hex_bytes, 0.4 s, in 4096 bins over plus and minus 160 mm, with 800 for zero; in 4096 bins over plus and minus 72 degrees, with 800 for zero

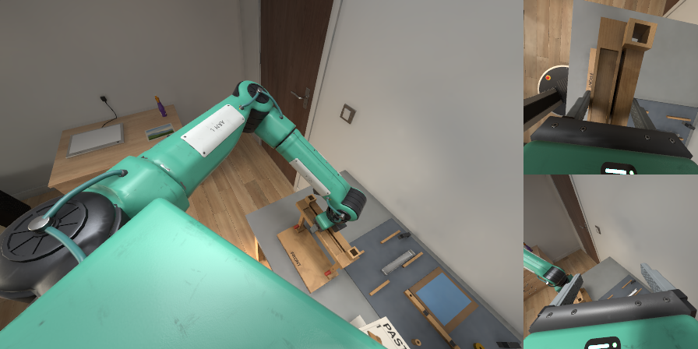R 507 256 57, 11 43 89, 99 -2 -12, 110. L 221 655 304, -8 98 16, 89 0 45, 71. Base. Head 32 50. Camera 932, 0 77 64, 100 0 0

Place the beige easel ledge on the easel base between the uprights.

8008008008008008000007E77E89308057FA7F9732800800800800800
